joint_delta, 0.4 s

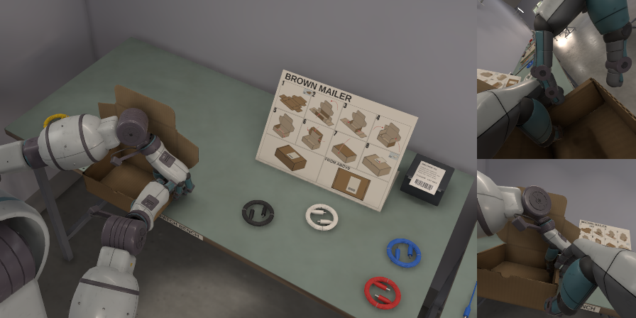R joints 6 13 -11 134 6 -55 30, 554 -101 880, 39 36 -85, 92 -12 37, 72, tips 21 12 153, 30 104 155, 6 104 155. L joints 57 18 -50 95 55 -70 -37, 660 -105 825, 14 0 -99, -9 100 -1, 4, tips 21 -38 153, 32 -61 154, 6 -63 153. Torso joints 502. Base. Camera -149 -772 2053, 60 34 -72, 53 -85 3

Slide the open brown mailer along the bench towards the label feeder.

R463582582545607486505534t500482500i500518499m500518500 L521485504446520506467496t505463485i496525488m500513494
